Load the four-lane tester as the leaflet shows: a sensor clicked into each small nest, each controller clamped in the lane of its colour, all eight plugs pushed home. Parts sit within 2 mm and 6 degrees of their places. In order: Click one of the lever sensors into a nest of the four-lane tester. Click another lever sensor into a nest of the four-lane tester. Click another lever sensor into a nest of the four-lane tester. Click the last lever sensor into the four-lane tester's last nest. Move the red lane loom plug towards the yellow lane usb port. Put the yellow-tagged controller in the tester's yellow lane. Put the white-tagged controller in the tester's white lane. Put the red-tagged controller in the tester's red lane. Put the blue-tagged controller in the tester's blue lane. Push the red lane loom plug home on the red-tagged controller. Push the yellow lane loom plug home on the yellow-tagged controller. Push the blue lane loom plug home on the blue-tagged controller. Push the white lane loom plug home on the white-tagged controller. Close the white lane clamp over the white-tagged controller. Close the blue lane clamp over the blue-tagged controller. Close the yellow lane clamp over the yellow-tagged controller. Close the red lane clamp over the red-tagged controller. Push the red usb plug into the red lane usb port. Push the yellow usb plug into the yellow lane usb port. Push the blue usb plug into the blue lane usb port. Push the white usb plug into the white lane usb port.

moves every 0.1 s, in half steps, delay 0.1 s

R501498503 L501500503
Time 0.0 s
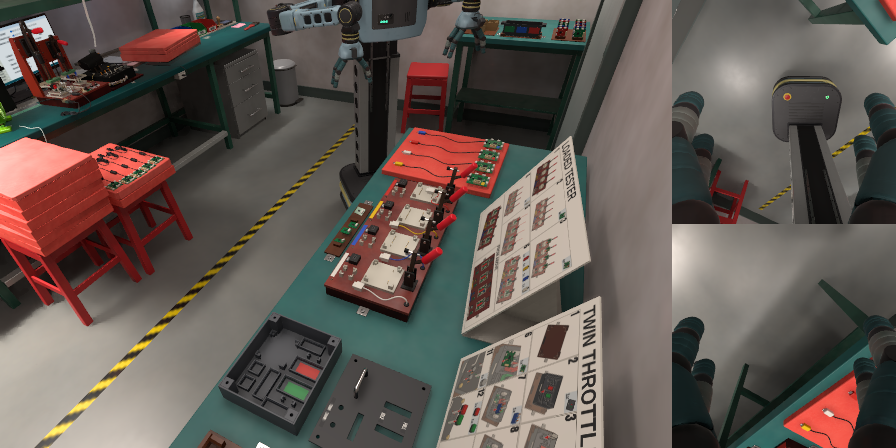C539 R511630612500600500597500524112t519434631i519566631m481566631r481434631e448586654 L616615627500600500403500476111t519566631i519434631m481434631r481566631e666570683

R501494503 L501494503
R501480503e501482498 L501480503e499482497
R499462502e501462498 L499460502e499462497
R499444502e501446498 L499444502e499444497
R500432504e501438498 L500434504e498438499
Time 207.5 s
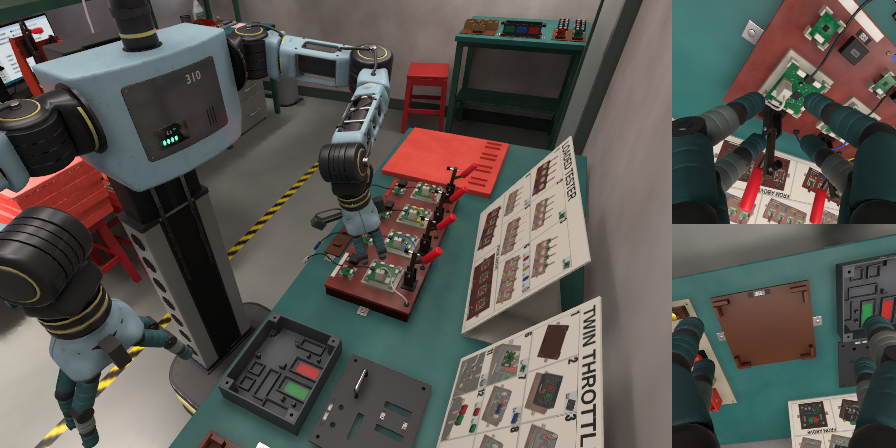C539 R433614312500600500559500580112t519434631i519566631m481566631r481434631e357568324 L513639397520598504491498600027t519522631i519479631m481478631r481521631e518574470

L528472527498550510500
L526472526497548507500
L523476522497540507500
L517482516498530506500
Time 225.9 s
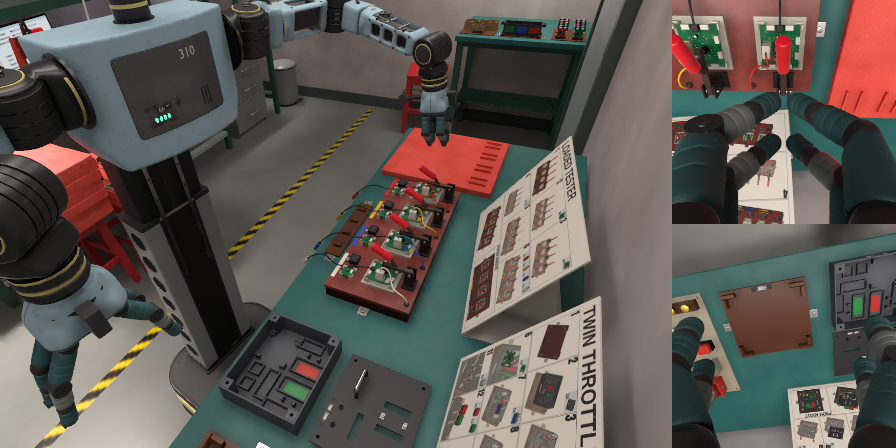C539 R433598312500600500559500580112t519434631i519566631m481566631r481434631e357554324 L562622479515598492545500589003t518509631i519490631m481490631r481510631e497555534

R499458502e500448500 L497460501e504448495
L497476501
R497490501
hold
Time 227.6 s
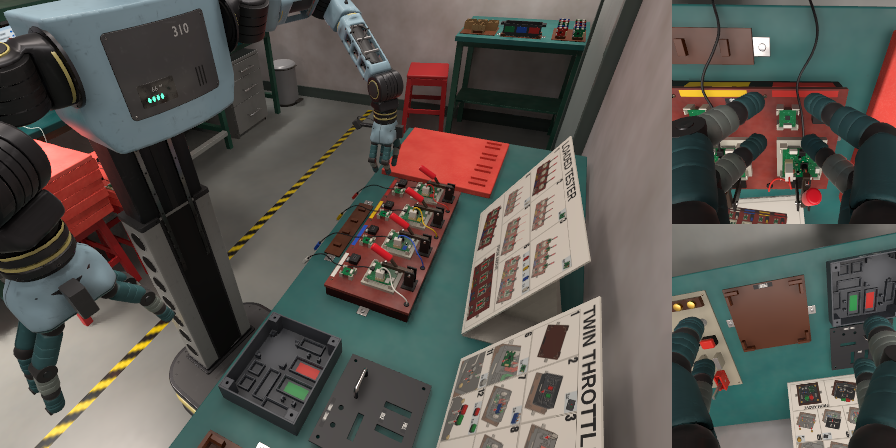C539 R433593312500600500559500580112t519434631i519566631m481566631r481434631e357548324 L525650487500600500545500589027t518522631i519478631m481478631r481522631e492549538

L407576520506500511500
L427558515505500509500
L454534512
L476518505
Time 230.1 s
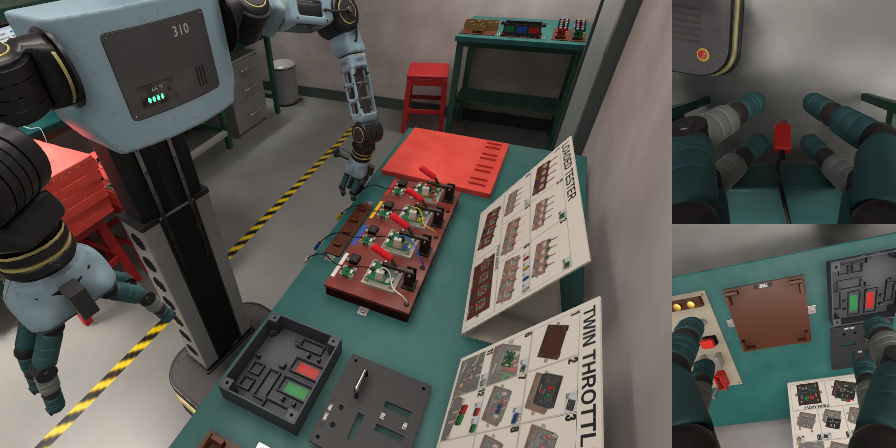C539 R433593312500600500559500580112t519434631i519566631m481566631r481434631e357548324 L506682508478597510548502588020t518519631i519482631m481482631r481519631e499560530

Lt500495500i500506500m500506500r500495500
Lt500495500i500506500m500506500r500495500
Lt500495500i500506500m500506500r500495500
Lt500495500i500506500m500503500r500498500
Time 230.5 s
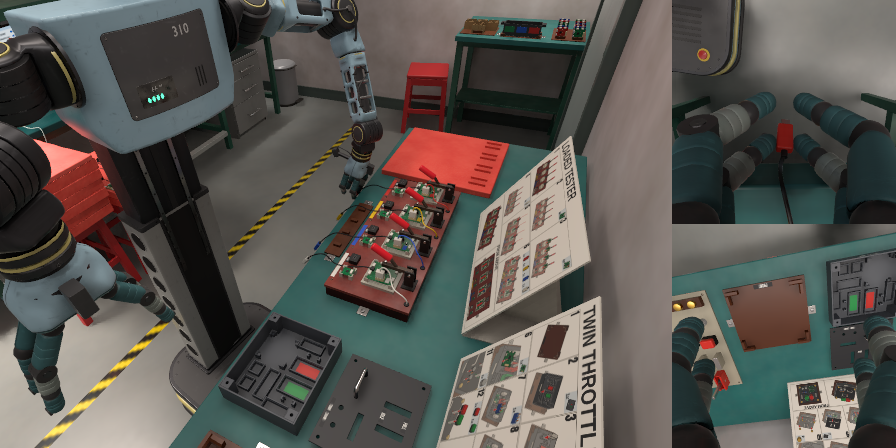C539 R433593312500600500559500580112t519434631i519566631m481566631r481434631e357548324 L506682508478597510548502588008t518513631i519488631m481487632r481515631e499560530

Lt500495500i500506499m500500499r500500499
Lt500495500i500506499m500500499r500500499
Lt500495500i500504500
Lt500499499i500502499m500504498r500497499
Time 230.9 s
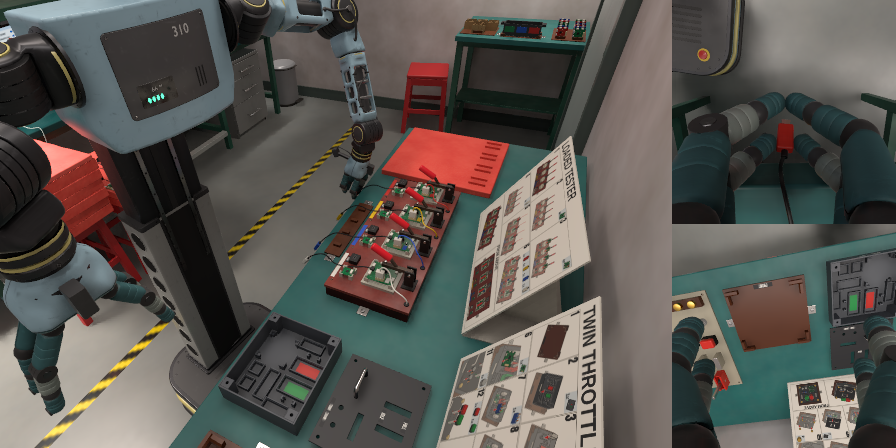C539 R433593312500600500559500580112t519434631i519566631m481566631r481434631e357548324 L506682508478597510548502588000t518508631i519494631m481486631r481516631e499560530

Lt500491495i500514492m500517492r500484493
Lt500495497i500510495m500512496r500489496
Lt500499500i500503499m500505499r500495499
Lt500499500
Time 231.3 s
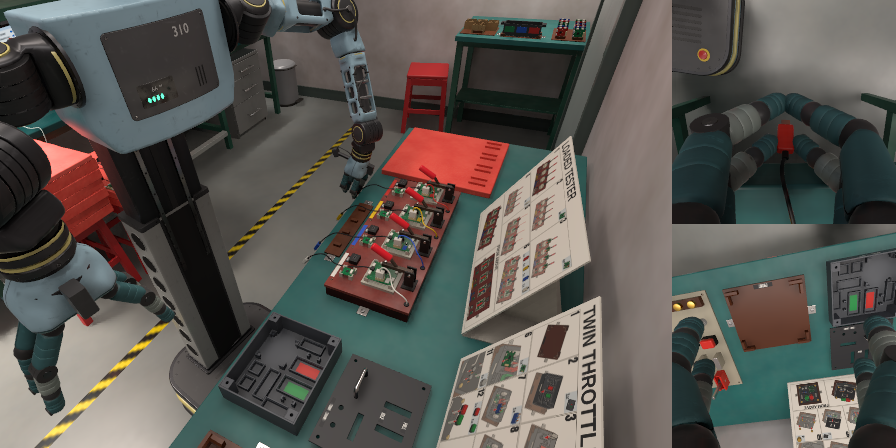C539 R433593312500600500559500580112t519434631i519566631m481566631r481434631e357548324 L506682508478597510548502588000t518507630i519495630m481488631r481514630e499560530

Li500502499
Li500503498
L500490500
L500470500t500500499i500501500m500504499r500495499
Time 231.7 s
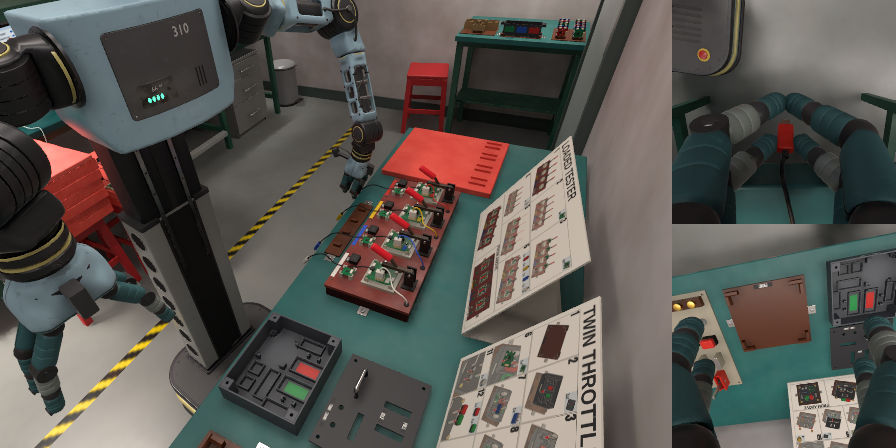C539 R433593312500600500559500580112t519434631i519566631m481566631r481434631e357548324 L506682508478597510548502588000t518507631i519494630m481488631r481515631e499560530

L503440499t500502500i500497500m500503499
L508410497i500496501m500502500r500495500
L521394491497500497500m500503500r500494500
L535394488493500486500m500504499
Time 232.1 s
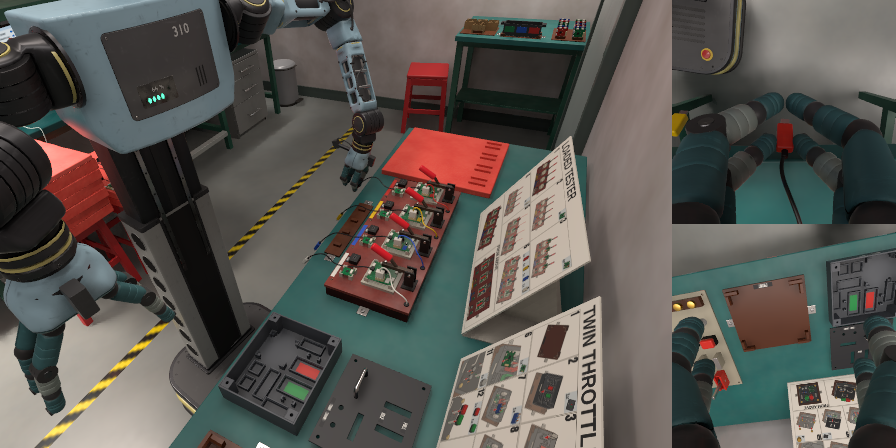C539 R433593312500600500559500580112t519434631i519566631m481566631r481434631e357548324 L507670507479597510548502588002t518509631i519491631m481487632r481514632e495553536

L549410486488498476500r500493498
L556436484483498467500m500506498r500493498
L561458484481496462500m500507498
L563472485478498459500m500508497r500492497e468482521
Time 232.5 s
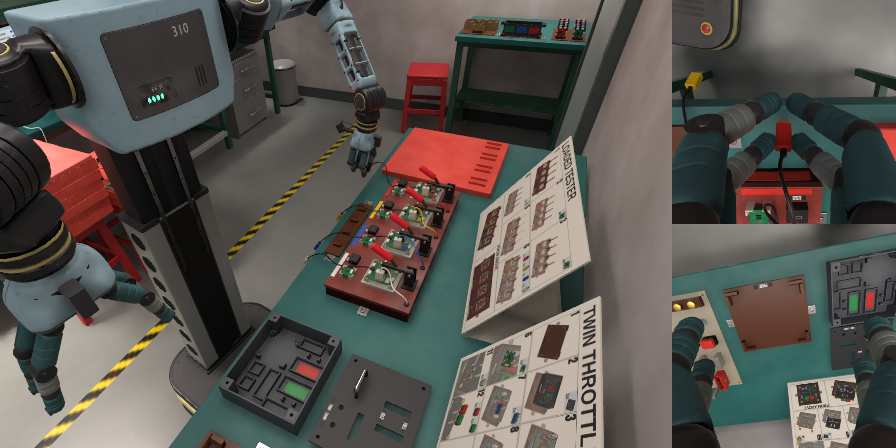C539 R433593312500600500559500580112t519434631i519566631m481566631r481434631e357548324 L515659505491600504547501588002t518509631i519490631m481486632r481513633e489546541

L565476483479498457500r500491497
L568480481479498457500m500509497
L569488479482498460500m500510497r500490496
L572500473484498470500
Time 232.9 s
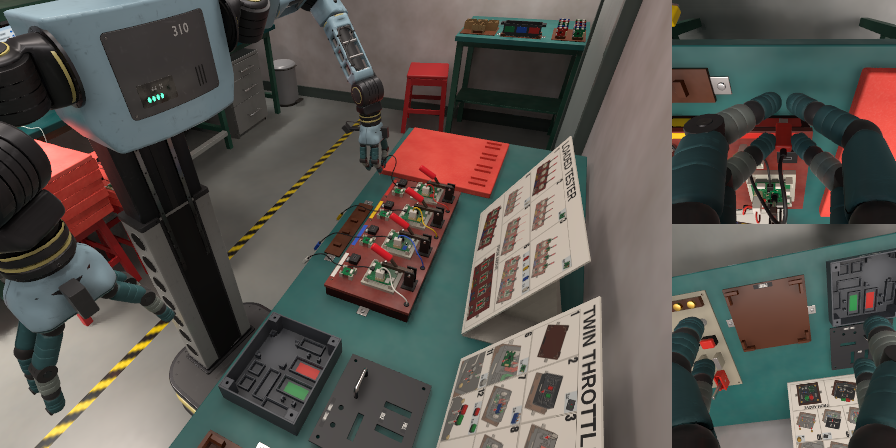C539 R433593312500600500559500580112t519434631i519566631m481566631r481434631e358548324 L526655502514599493546500589002t518509631i519490631m481487632r481513632e484544543

L570510471489498478500m500511496r500489495
L562518471
L548516478m500512495r500489495
L527510487499500497500m500513495r500488495
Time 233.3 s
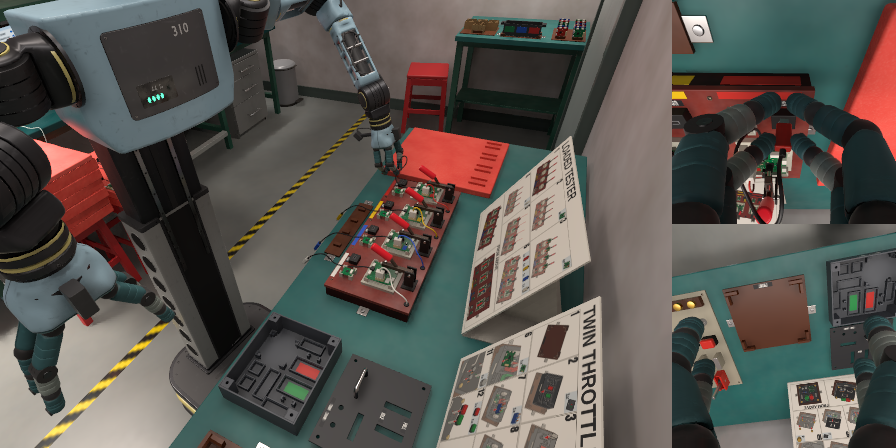C539 R433593312500600500559500580112t519434631i519566631m481566631r481434631e358548324 L538657497525596487545500589002t518509631i519490631m481487632r481512632e489547540

hold
Lm500514494r500487494
hold
Lm500515493r500486494
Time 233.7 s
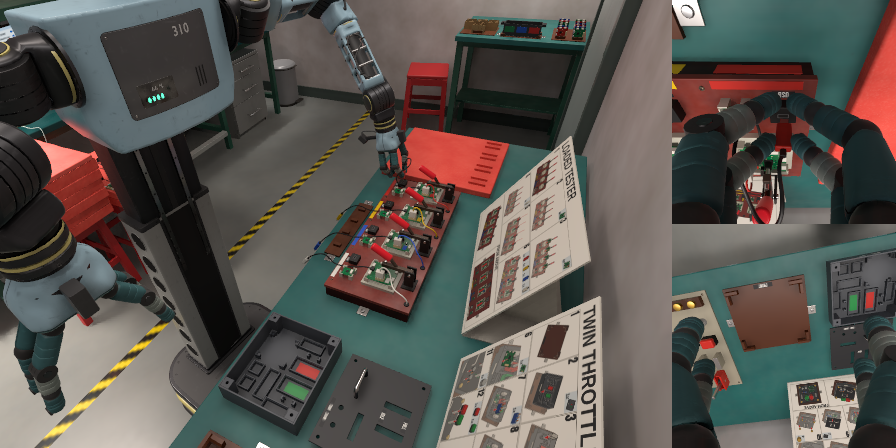C539 R433593312500600500559500580112t519434631i519566631m481566631r481434631e357548324 L540658496525596487545500589002t518509631i519490631m481487632r481512632e490548540

Lm500515493
L500504500495500502500m500516493r500485494
L500508500492500503500
L499512502492498503500r500484494
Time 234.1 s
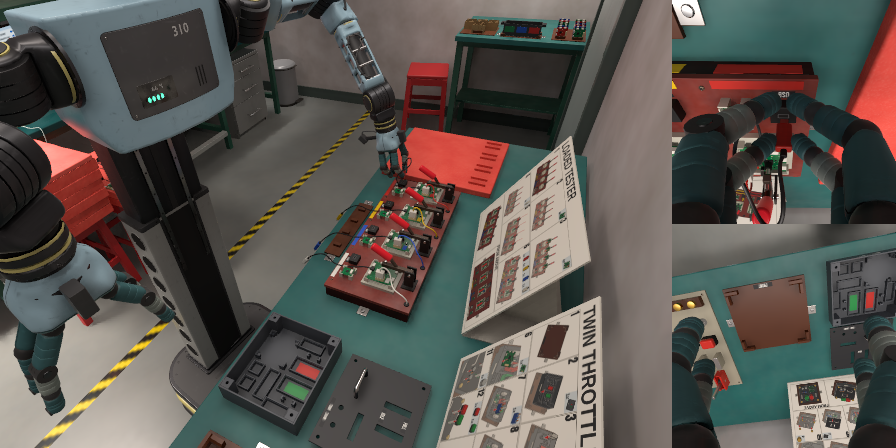C539 R433593312500600500559500580112t519434631i519566631m481566631r481434631e357548324 L540658496524596485545502589002t518509631i519490631m481488632r481513632e490548540

L497512501m500517492r500484493
L497510501r500483493
Lm500518492
Lr500482492
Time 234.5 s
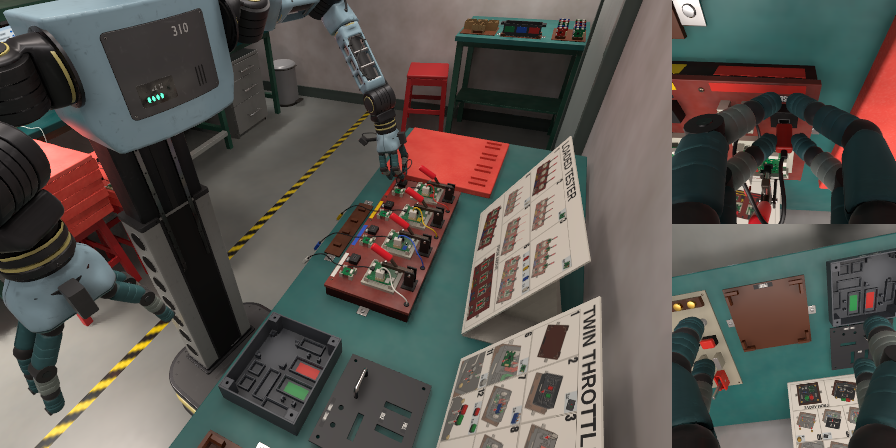C539 R432593312500600500559500580112t519434631i519566631m481566631r481434631e357548324 L540660496524596484544504590002t518509631i519490631m481488632r481513632e491549539

Lm500518492r500481492
Lm500519492
Lm500519491r500480491
hold
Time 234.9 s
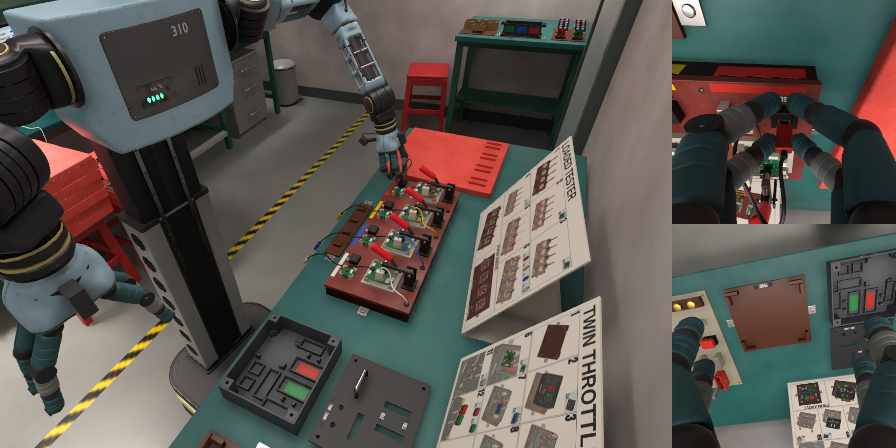C539 R433593312500600500559500580112t519434631i519566631m481566631r481434631e358548324 L540660496524596484544504590002t518509631i519490631m481488632r481513632e491549539

L500508500m500520491
L500510500r500479491
L500514500m500521491r500479490
L497514501r500478490
L497516501m500521490
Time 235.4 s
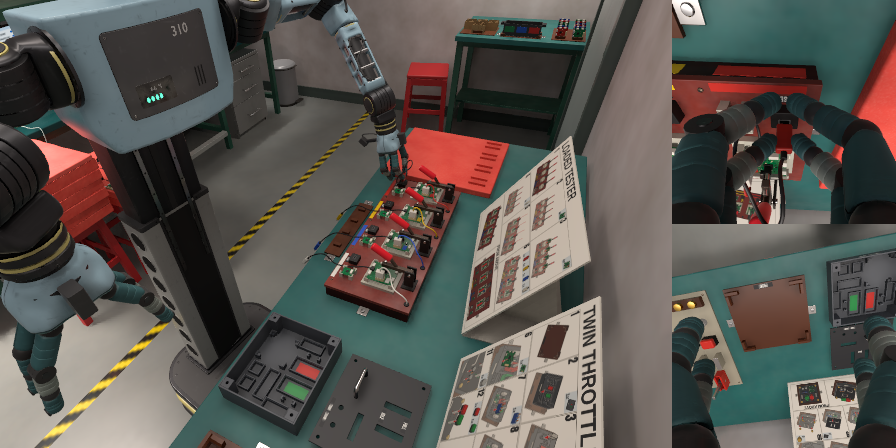C539 R432593312500600500559500580112t519434631i519566631m481566631r481434631e358548324 L540660496524596483544504589002t518509631i519490631m481488632r481512632e492549539

L497516501m500522490r500478490
L499516502r500477489
L498516504m500523489
L499510502r500476489
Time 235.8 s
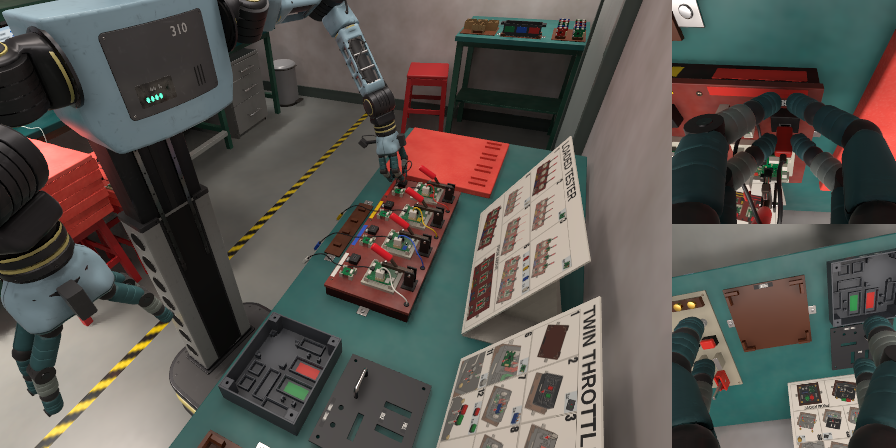C539 R432593312500600500559500580112t519434631i519566631m481566631r481434631e358548324 L540662496524596483544504590002t518509631i519490631m481488632r481512632e492550538

L497508503m500523489
Lm500524489
Lr500475488
L497508501m500525488
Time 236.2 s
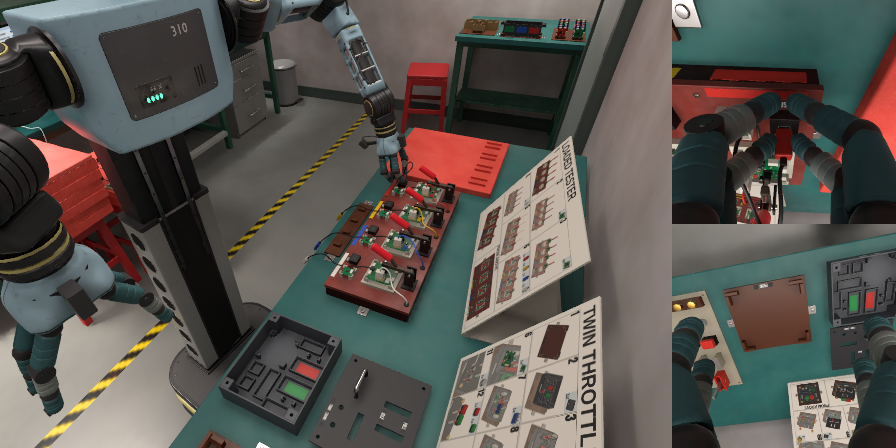C539 R432593312500600500559500580112t519434631i519566631m481566631r481434631e358548324 L540662496525596483544504589002t518509631i519490631m481488632r481512632e492550538

hold
Lr500474487
Lt500506501i500495500m500521489r500479489
L497504501t500508500i500493500m500518489r500482489
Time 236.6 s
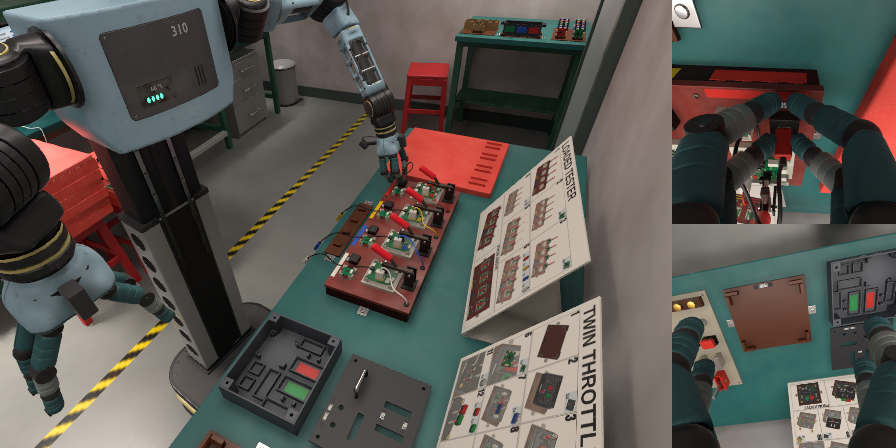C539 R432593312500600500559500580112t519434631i519566631m481566631r481434631e358548324 L540662496524596483544504590002t518509631i519490631m481488632r481512632e493550538

L499502502500500500500m500517489r500483489
L499500502i500496500m500516490r500484490
Lt500501500m500515491r500485491
Lm500515492r500486492
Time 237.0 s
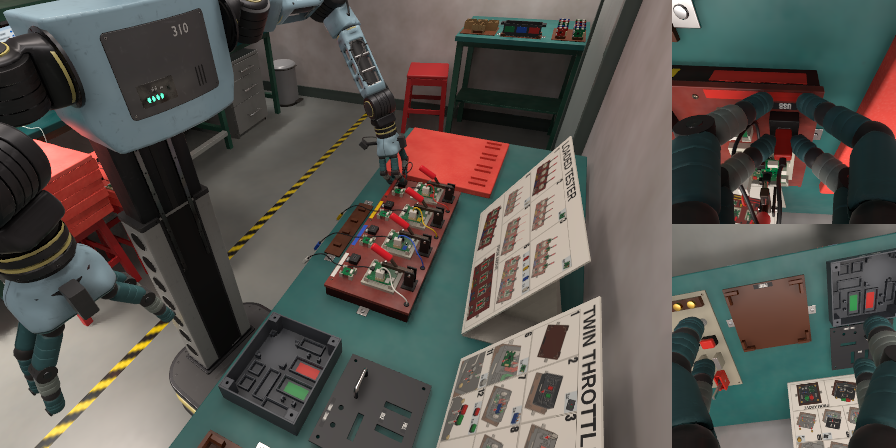C539 R433593312500600500559500580112t519434631i519566631m481566631r481434631e358548324 L540663496524596483544504590016t518517631i519484631m481487630r481512630e493550538

Lm500514493r500487493
hold
Lm500513494r500488494
Lm500512495r500489495
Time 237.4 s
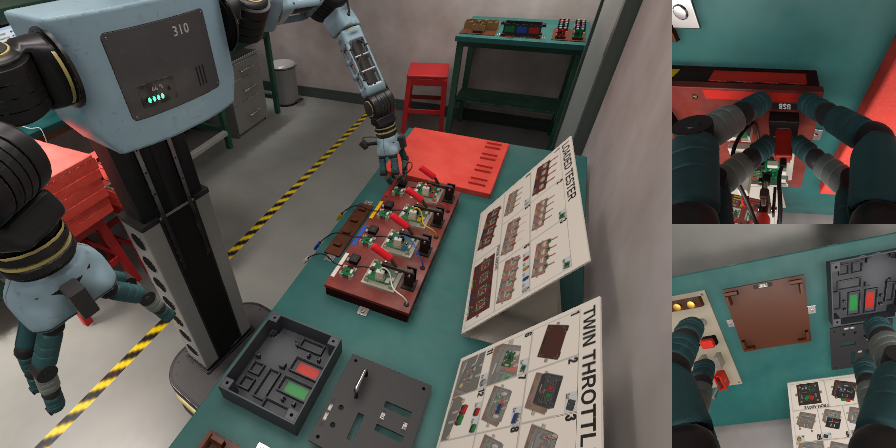C539 R433593312500600500559500580112t519434631i519566631m481566631r481434631e357548324 L540663496524596484544504590017t518517631i519483631m481487629r481512629e493550538

Lm500511495r500490496
Lr500491496
Lm500510496
Lm500509496r500492497
Lm500508497r500493497
Lr500494498
Lm500507498
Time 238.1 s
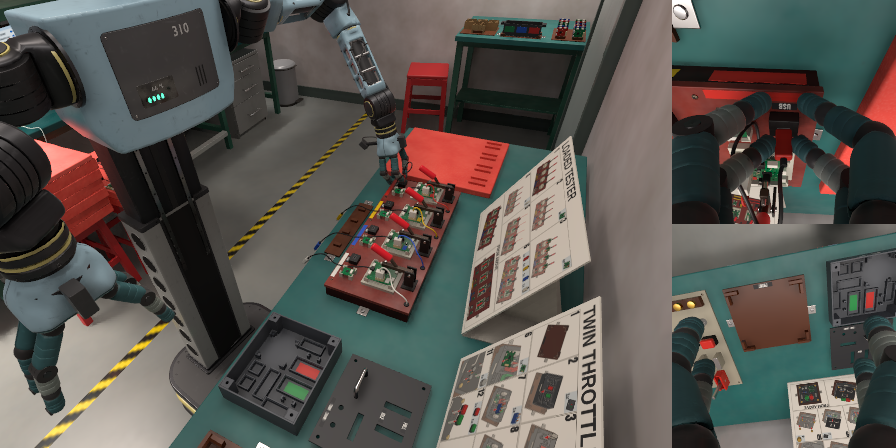C539 R433593312500600500559500580112t519434631i519566631m481566631r481434631e357548324 L540663496524596484544504590017t518517631i519483631m481487629r481513629e493550538

Lm500506498r500495498
Lr500496499
Lm500505499
Lm500504499r500497499
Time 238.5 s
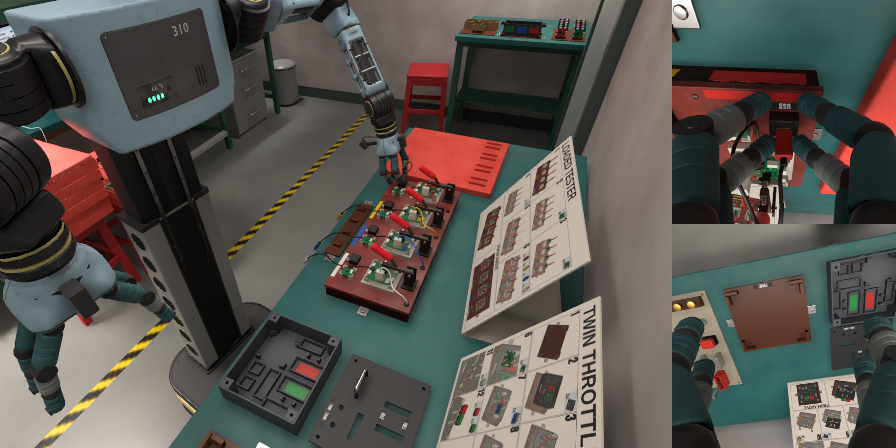C539 R433593312500600500559500580112t519434631i519566631m481566631r481434631e357548324 L540662496524596484544504590017t518517631i519483631m481487630r481513630e492550538

Lm500503499r500497499
Lm500503499r500498499
Lm500502500r500499500
Lm500501500
Lr500499500
Lm500501500r500500501
Lm500499500
Lr500501500
Lm500499500r500501500
Lm500499500r500502500
Lm500498500
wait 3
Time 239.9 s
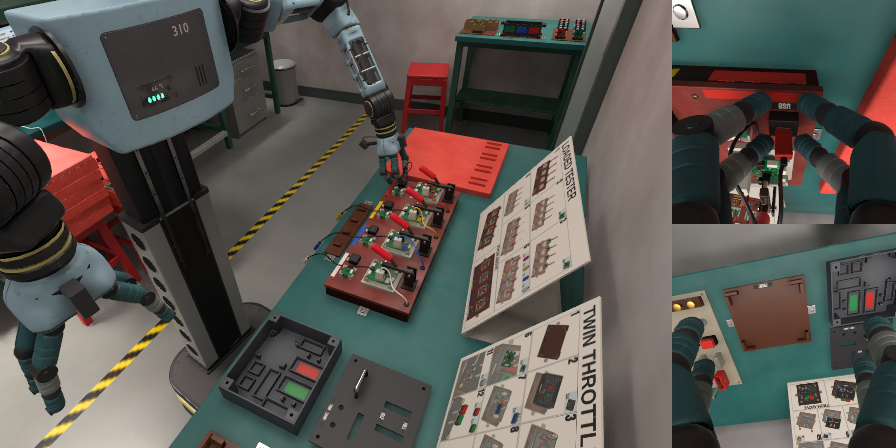C539 R433593312500600500559500580112t519434631i519566631m481566631r481434631e357548324 L540662496524596484544504590017t518517631i519483631m481483631r481517631e492550538

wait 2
L500492500504500506500
L498484499510500513500
L498474499516502519500
L499470497518502525500
L499470497516502524500
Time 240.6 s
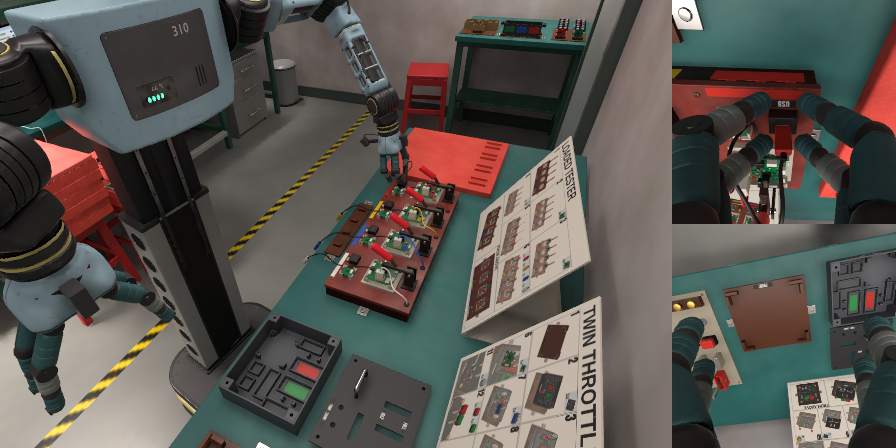C539 R433593312500600500559500580112t519434631i519566631m481566631r481434631e357548324 L540661496519597488544503590017t518517631i519483631m481483631r481517631e493550538

L499474497515502521500
hold
hold
hold
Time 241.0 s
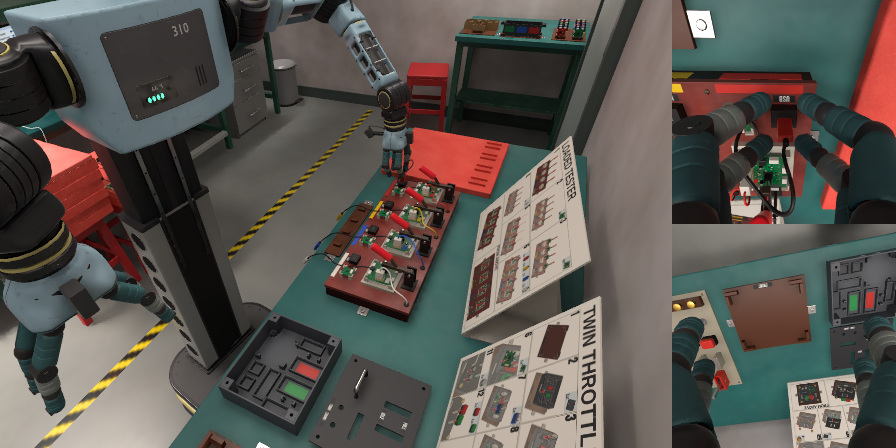C539 R433593312500600500559500580112t519434631i519566631m481566631r481434631e357548324 L540657496508600496545500589017t518517631i519483631m481483631r481517631e494550537

hold
hold
Lt500495500i500506500m500504501r500495500
hold
Lt500495500i500506500m500504500r500495500
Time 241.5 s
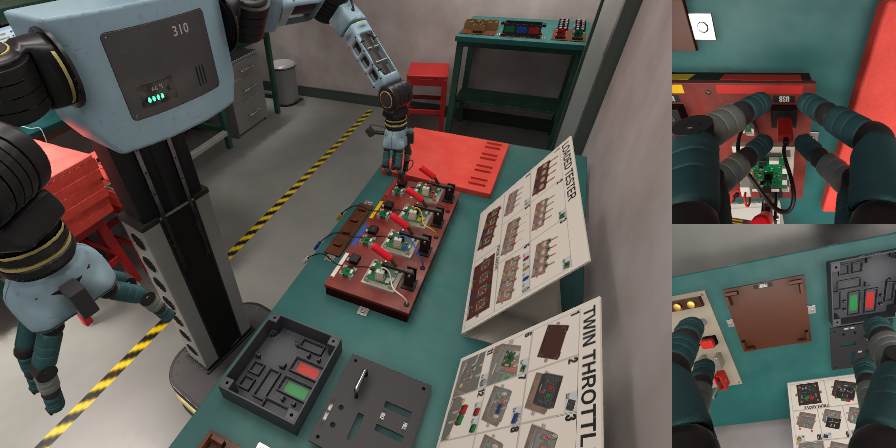C539 R433593312500600500559500580112t519434631i519566631m481566631r481434631e357548324 L540656496507600496545500589016t518516631i519484631m481484631r481516631e494550536

Lt500495500i500506500m500505500r500495500
Lt500495500i500506500m500506500r500495500
Lt500495500i500506500r500495500
Lt500495500i500506500m500505500r500495500
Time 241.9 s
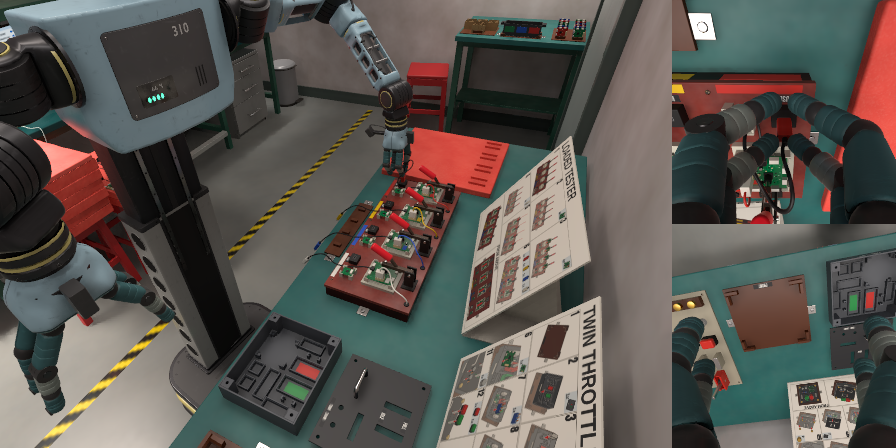C539 R433593312500600500559500580112t519434631i519566631m481566631r481434631e357548324 L540656496507600496545500589000t518509631i519492631m481490631r481510631e494550536

Lt500495500i500506499m500500499r500494499
Lt500494500i500506499m500500499r500493499
Lt500493499r500493499
Lr500493499
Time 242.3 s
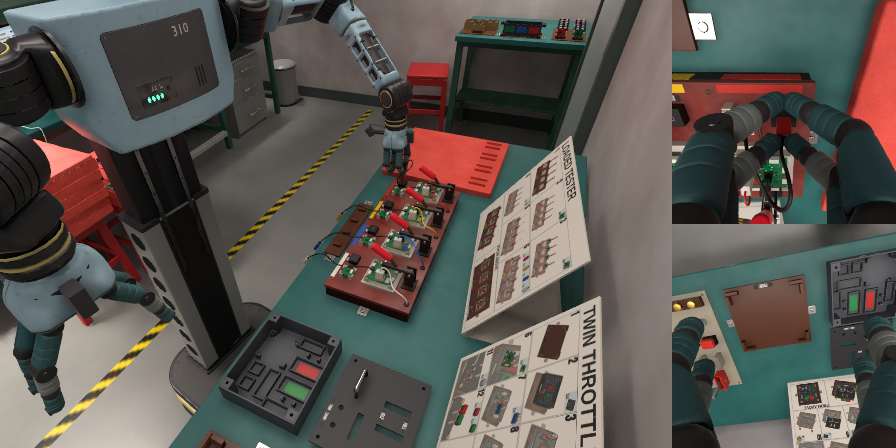C539 R433593312500600500559500580112t519434631i519566631m481566631r481434631e357548324 L540656496507600497545500589000t518506632i519493633m481489632r481507632e494550537

Lt500494497i500510496m500507497r500494497
L498500499499500502500t500485492i500524487m500521490r500481489
Lt500476485i500537475m500534479r500469478
Lt500470479i500544463m500542469r500461467
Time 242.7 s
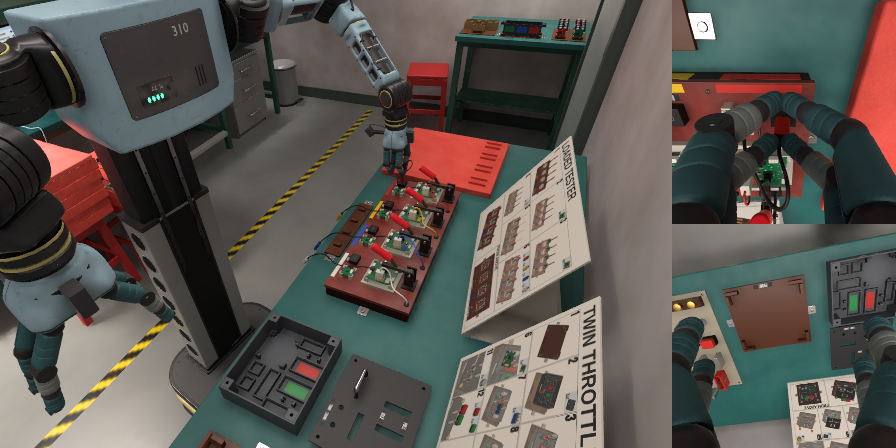C539 R433593312500600500559500580112t519434631i519566631m481566631r481434631e357548324 L540656496507600497545500589000t518504632i519493633m481489631r481505631e494550537

L498500499
L498500499500500500500r500461467
hold
hold
hold
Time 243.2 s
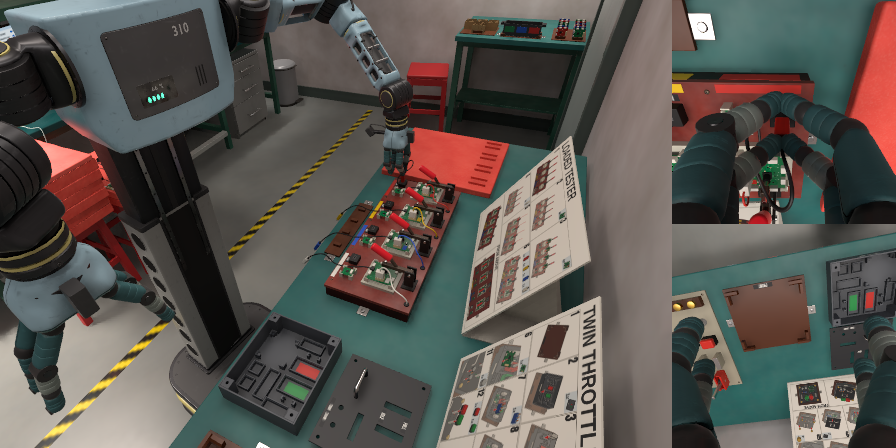C539 R433593312500600500559500580112t519434631i519566631m481566631r481434631e357548324 L540656496506600497545500589000t518503631i519494633m481492631r481505631e494550536

L498504499
L498506499
L496510498
L496512498
